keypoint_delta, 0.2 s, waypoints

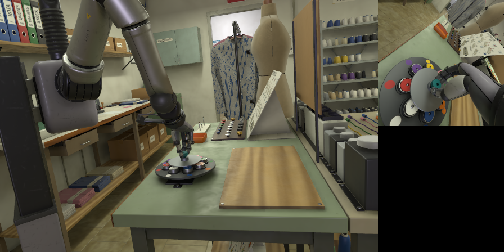R -45 242 810, 0 100 1, 44 0 90, 17, tips 13 25 104, 20 55 105, 5 54 104, -8 37 47. Base. Camera 304, -2 20 98, 99 11 0

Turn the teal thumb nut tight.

R500500499508501514493501487t501504499i500498500m500499500r500500500 B500500500
